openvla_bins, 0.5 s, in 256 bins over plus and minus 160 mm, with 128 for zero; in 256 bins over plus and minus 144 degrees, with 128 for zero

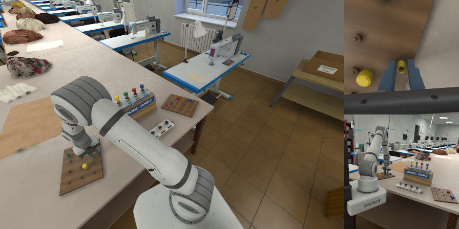R -444 231 740, 0 69 73, 71 -52 48, 19. Base. Camera 730, 0 -69 -73

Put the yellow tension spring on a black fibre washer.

128 126 126 128 128 128 17 128 128 128
